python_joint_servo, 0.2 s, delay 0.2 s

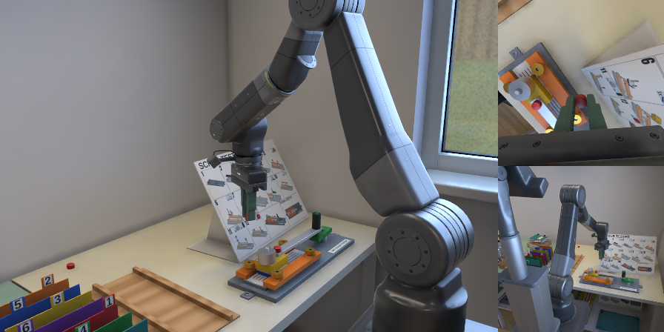R joints 8 35 90 0 55 109, 517 -132 132, 0 0 -100, 89 -46 0, 17. Torso joints 442. Base. Camera -115 690 508, 59 -77 -24, -80 -61 -1
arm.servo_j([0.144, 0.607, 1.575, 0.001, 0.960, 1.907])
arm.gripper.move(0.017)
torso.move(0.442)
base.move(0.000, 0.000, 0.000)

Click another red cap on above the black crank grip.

arm.servo_j([0.344, 0.560, 1.622, -0.003, 0.960, 1.734])
arm.gripper.move(0.000)
